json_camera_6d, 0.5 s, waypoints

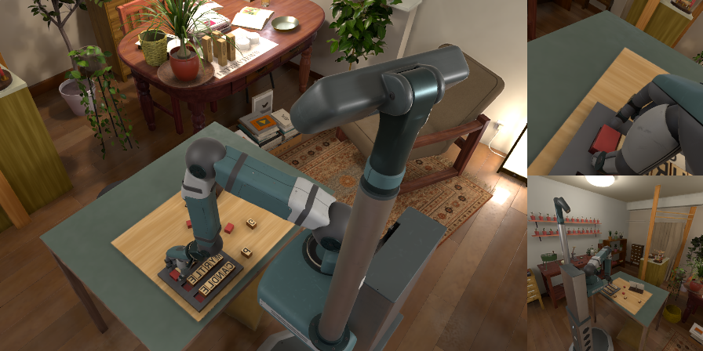R -294 325 1355, -19 82 53, -77 -47 44, 20, tips 14 22 124, 15 71 125, 6 43 68. Base. Camera 1247, 3 -69 -72
{"arm": {"position": [-0.294, 0.325, 1.355], "rotation": [-0.613, 0.324, -0.721, -0.766, -0.468, 0.441], "gripper": 0.020, "thumb": [0.014, 0.022, 0.124], "index": [0.015, 0.071, 0.125], "middle": [0.006, 0.043, 0.068]}, "base": [0.000, 0.000, 0.000]}

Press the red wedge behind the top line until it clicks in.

{"arm": {"position": [-0.284, 0.312, 1.331], "rotation": [-0.619, 0.336, -0.710, -0.771, -0.431, 0.468], "gripper": 0.022, "thumb": [0.015, 0.021, 0.124], "index": [0.015, 0.073, 0.125], "middle": [0.006, 0.043, 0.073]}, "base": [0.000, 0.000, 0.000]}
